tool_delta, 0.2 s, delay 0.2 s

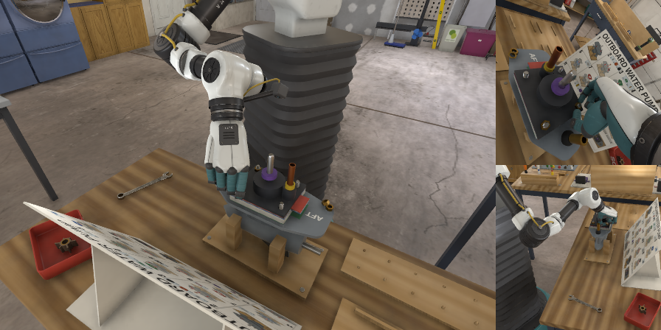R -17 370 402, 0 100 0, 8 0 -100, 6, tips 18 32 106, 18 62 108, 7 43 74, -10 40 66, -22 39 60. Base. Camera 562, 1 61 79, 100 -1 0

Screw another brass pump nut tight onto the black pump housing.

R499500501500500519494t501508496i502490496m500500497r500500498l501500498 B500500500
